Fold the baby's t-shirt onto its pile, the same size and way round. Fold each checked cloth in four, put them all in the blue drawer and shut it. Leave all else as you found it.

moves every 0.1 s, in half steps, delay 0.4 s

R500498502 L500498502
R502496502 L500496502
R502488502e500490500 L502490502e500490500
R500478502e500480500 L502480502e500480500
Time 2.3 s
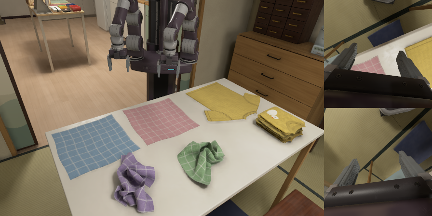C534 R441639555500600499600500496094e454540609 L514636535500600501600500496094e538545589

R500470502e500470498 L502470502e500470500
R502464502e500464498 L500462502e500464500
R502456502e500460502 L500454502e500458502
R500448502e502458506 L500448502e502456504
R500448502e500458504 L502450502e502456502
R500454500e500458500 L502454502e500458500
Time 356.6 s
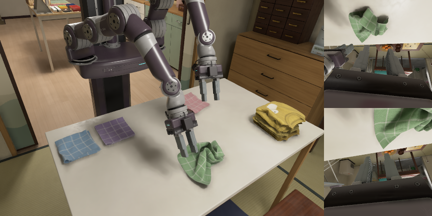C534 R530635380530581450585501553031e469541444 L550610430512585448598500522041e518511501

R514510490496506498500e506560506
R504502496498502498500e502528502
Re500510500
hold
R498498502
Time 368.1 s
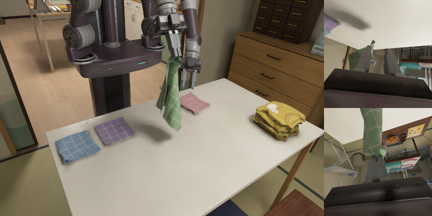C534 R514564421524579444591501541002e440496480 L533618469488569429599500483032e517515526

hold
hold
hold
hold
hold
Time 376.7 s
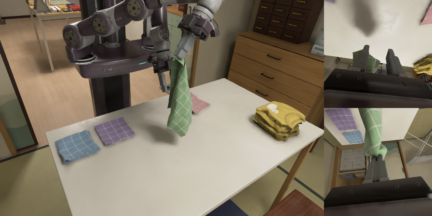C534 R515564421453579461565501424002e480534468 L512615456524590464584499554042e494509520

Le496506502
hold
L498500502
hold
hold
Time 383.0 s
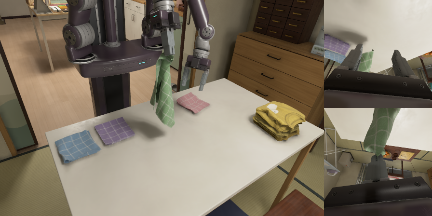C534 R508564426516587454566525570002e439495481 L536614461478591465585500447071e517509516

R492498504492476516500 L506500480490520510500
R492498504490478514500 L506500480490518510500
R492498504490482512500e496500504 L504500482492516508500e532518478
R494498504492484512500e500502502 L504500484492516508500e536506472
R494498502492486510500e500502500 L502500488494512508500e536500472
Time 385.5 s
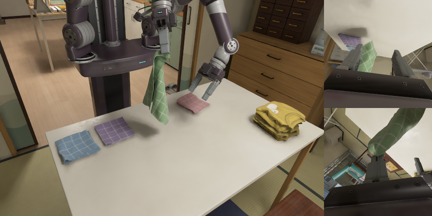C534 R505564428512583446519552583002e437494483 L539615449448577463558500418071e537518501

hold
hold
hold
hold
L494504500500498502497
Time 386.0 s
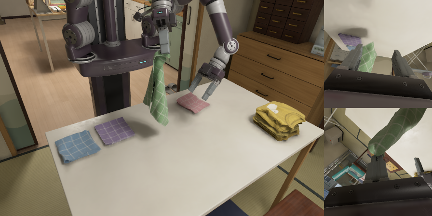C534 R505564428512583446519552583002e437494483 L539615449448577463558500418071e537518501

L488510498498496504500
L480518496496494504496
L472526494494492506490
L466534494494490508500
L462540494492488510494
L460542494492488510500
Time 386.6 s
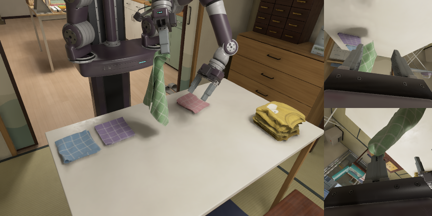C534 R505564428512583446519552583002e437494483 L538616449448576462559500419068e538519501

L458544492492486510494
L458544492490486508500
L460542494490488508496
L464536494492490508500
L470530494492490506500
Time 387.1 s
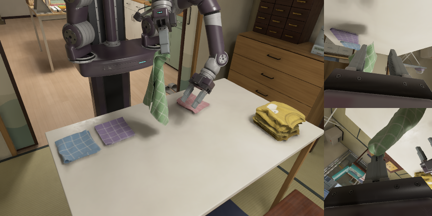C534 R505564428512583446519552583002e437494483 L530626447446569453566501425052e539525497

L478522496494492504500
Re504500500 L486512498e494518500
L492504500498498500500
L496498502498498500497
hold
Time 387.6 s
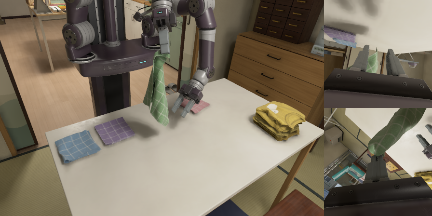C534 R505564428512583446519552583002e437494483 L520638445447561441574501433042e540536492

hold
hold
hold
hold
hold
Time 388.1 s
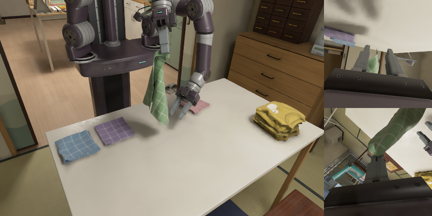C534 R505564428512583446519552583002e437494483 L518639444448559439576500435039e539538492

hold
Re496510502 L494504496
L490508490502500500495
L484512484
L480516480500500500494
L478520476500498500500
L476518476500498498497
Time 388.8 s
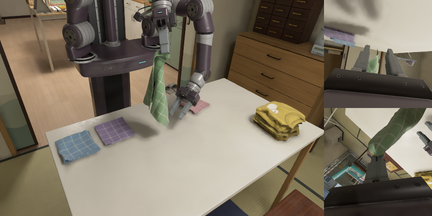C534 R505564428512583446519552583002e436495483 L518640444447559439576500435039e538539491

L478514478
L480508480
L482502482
L484496484
L486492486
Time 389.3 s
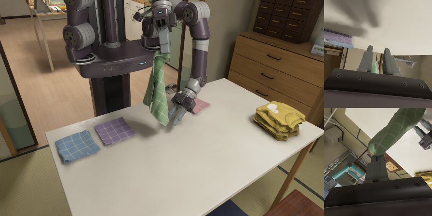C534 R505564428512583446519552583002e436495483 L513645438448560439576501435026e534543486

L486490488
L488490490
L494492492
hold
R498498502 L498498500
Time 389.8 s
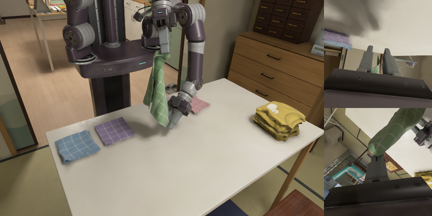C534 R505564428512583446519552583002e436495483 L509645433448560439576500436026e530544483

hold
hold
L498498502
hold
hold
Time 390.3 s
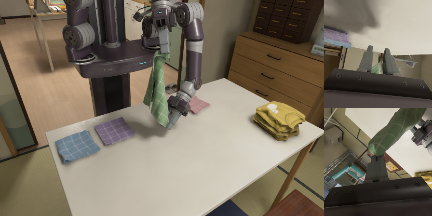C534 R505564428512583446519552583002e436495483 L507644431448560439576500436026e529543482

hold
L496500496500500500497
L492502492500500500496
L492502490
L492502490
hold
L498498500
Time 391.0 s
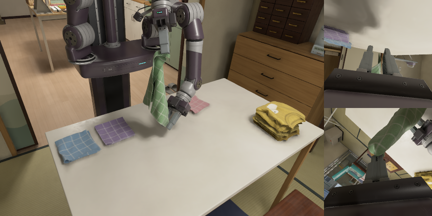C534 R505564428512583446519552583002e436495483 L507644431448560439576500436026e528543482

L500498500500498500493
hold
L498498502
hold
hold
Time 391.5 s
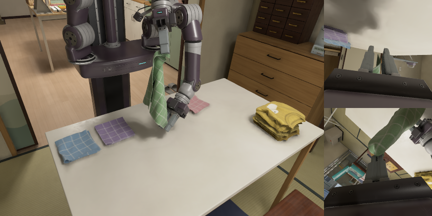C534 R505564428512583446519552583002e436495483 L506645429448560439576500436022e527544481

L498498502500500500494
hold
hold
hold
L498498500498500500497
hold
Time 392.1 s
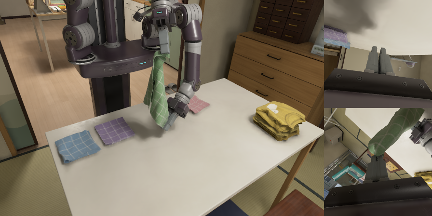C534 R505564428512583446519552583002e436495483 L506645429449560439577501436008e527544481

hold
hold
hold
hold
hold
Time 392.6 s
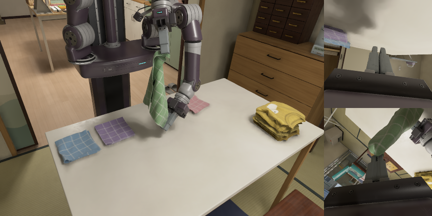C534 R505564428512583446519552583002e436495483 L506645429449560438577500436006e527544481

hold
hold
hold
L500498502500500500507
hold
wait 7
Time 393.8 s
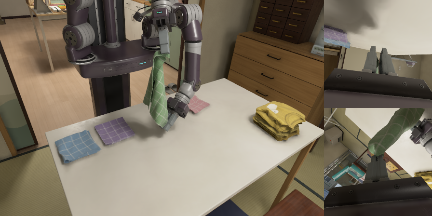C534 R505564428512583446519552583002e436495483 L506645429449560438577500436013e527544481

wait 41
L498500500500500500513
hold
L498498502
hold
hold
hold
hold
hold
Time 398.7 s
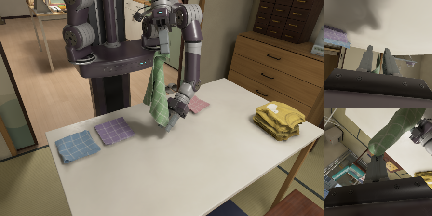C534 R505564428512583446519552583002e436495483 L506645429449560438577500436026e527544481

hold
hold
hold
hold
hold
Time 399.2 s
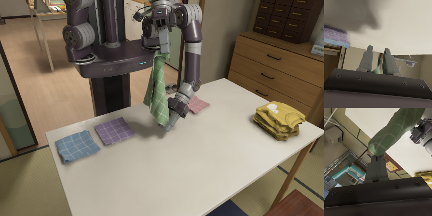C534 R505564428512583446519552583002e436495483 L506645429449560438577500436026e527544481

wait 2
L502500502
L504502506
L504502508
L504502506
L502500504
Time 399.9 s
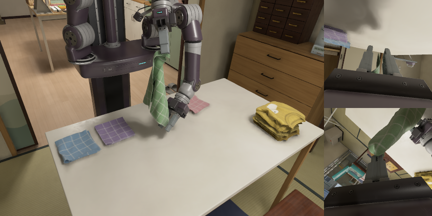C534 R505564428512583446519552583002e436495483 L506645429449560438577500436026e527544481

hold
hold
hold
hold
hold
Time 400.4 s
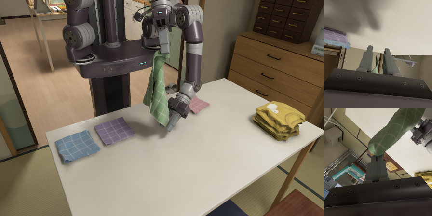C534 R505564428512583446519552583002e436495483 L507646430449560438577500436026e528545482

L498498502500500500495
hold
L500498500500500500496
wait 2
L498498502500500500495
hold
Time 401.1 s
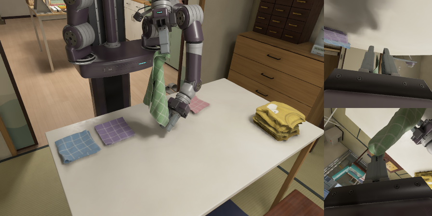C534 R505564428512583446519552583002e436495483 L507646430449560438577501436017e528545482

hold
hold
L498498500500500500496
hold
hold
L498500502500500498497
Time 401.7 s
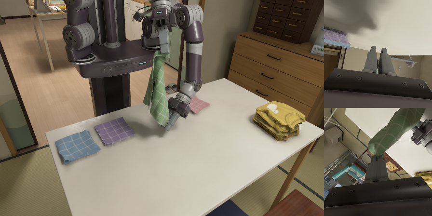C534 R505564428512583446519552583002e436495483 L507646430448560438577501436012e528545482

hold
hold
hold
hold
hold
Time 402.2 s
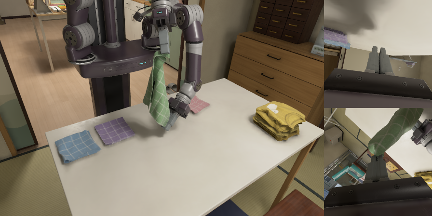C534 R505564428512583446519552583002e436495483 L507646430449560439577500436006e528545482

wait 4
R496500500 L504496504
R494500500500502498500 L510492508502502500500
R492502498 L518488512504502498500
R490504496502504498500 L524484516504500496500
R488506494502506498500 L532480520504500494500
R488508492502506498500 L538476522506502494500
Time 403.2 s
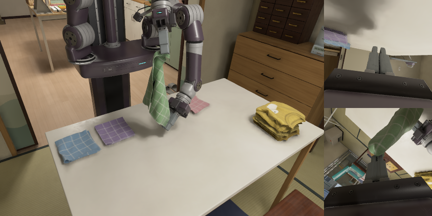C534 R504564428512583446519552583002e436495483 L508646430449560439577500436006e529545482

R486510490502506496500 L542474526508502494500
R484512490502506496500 L546472526508500494500
R482512490504506496500 L546468528508500492500
R482512490504508496500 L544466528510502492500
R484514490502508496500 L544466526510502492500
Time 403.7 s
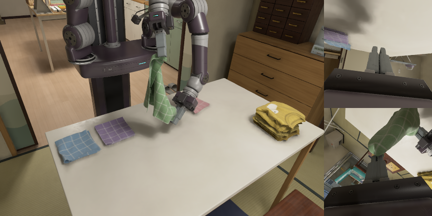C534 R502567426511584447524550583002e436495483 L517641435451565442576500435006e532539487

R484514490502506496500 L540466526510502492500
R484512490502504496500 L536466522508502492500
R484512490502504496500 L530466520508502492500
R484514492502504496500 L524464518508502490500
R484516492502504496500 L522460516508502488500
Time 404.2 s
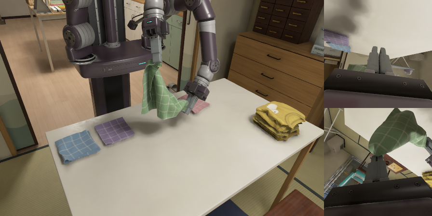C534 R498571423511585448531546583002e434495482 L529632443455573448575500434006e536529494

R484518490 L520456514508502484500
R484520490500502496500 L522450514506504482500
R482522490502504496500 L522446514504504480500
R482524490502504496500 L522444514504502478500
R482524490502502496500 L520442512504502476500
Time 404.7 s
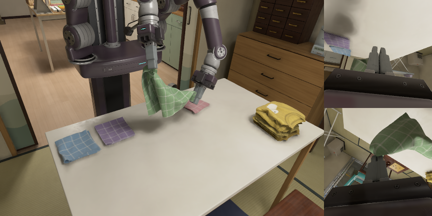C534 R494576420512586450536543583002e433495480 L538621448463582455574497433006e532517502

R484524490500502496500 L520440512502502474500
R484524490500502496500 L520442512502502474500
R484522492502502496500 L520444510502500476500
R486520492 L516448508500500478500
R486520492500502498500 L514452508498500480500
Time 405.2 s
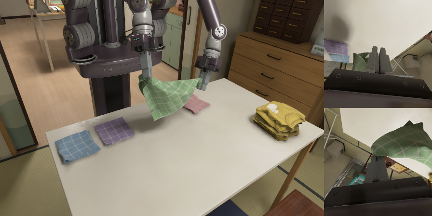C534 R490582417514586451539541582002e433496479 L544608451478588458571485431006e525508509

R488516494500502498500 L512458508500500482500
R490512496500502498500 L510464506500500484500
R492508498 L506476504500500490500
R496504500500500498500 L504484502500500494500
R498500500
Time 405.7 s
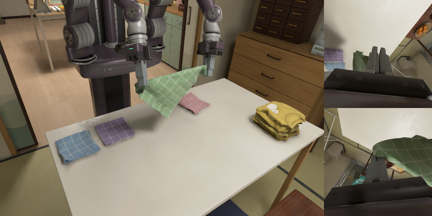C534 R487589414515586451542539582002e434497476 L549594454497591458566470431006e515499517

hold
hold
R498498502
hold
L498498502
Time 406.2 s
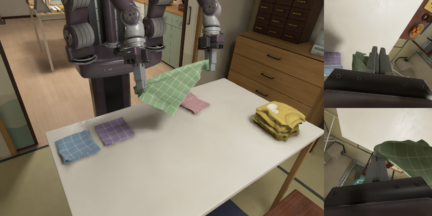C534 R486590413516586451543538582002e434498475 L550590454504591458564466431006e512497520

hold
hold
hold
hold
hold
